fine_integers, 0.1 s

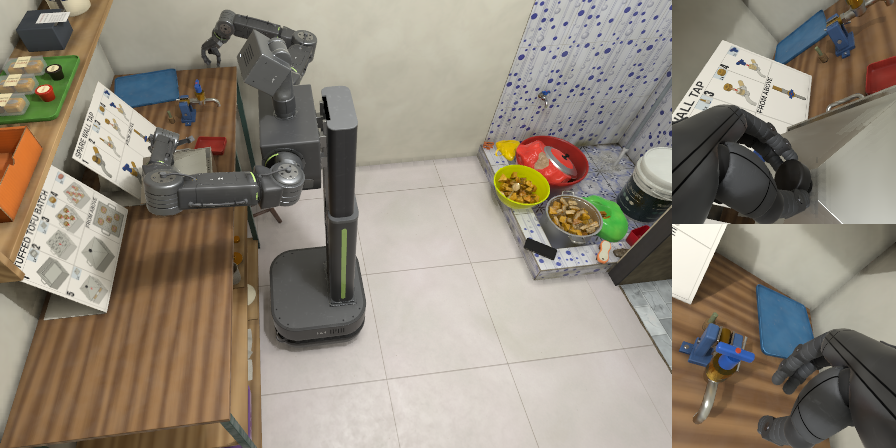R 329 -616 253, 0 0 -100, 91 -42 0, 28, tips 12 19 104, 20 60 105, 5 60 105, -8 34 55, -18 33 50. L 470 -120 208, 5 -7 -100, -53 84 -9, 24, tips 13 -20 105, 20 -56 106, 5 -57 105, -9 -36 47, -18 -35 43. Base. Camera 35 1027 1266, -8 -60 -80, -99 13 0
32917,-61574,25258,26487,16848,-9,2835,1234,1886,10431,1970,5973,10518,507,5990,10517,-842,3407,5503,-1802,3251,5007,47021,-11982,20764,-8702,29863,-1278,2363,1272,-2045,10453,1971,-5625,10568,464,-5711,10496,-889,-3553,4668,-1836,-3520,4259,0,0,0

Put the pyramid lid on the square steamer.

32902,-61603,25248,26488,16849,5,2830,1186,1860,10427,1970,5959,10515,504,5994,10515,-848,3409,5500,-1778,3247,5015,46311,-13701,20692,-8728,29942,-1210,873,1480,-4261,9743,1805,-4425,10227,455,-4820,10145,-861,-3537,4678,-1781,-3442,4320,-5,-9,-2
